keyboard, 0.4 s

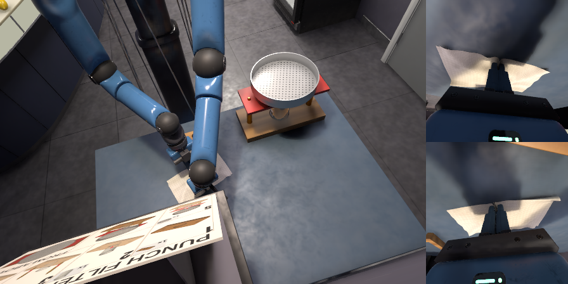R -200 869 434, 16 96 -25, 83 0 56, 6. L -155 869 364, -16 96 24, -83 0 -56, 3. Base. Camera 886, -11 84 53, 99 13 0

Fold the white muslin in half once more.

R> a1 r31 x5 L> d2 r32 s1 z3
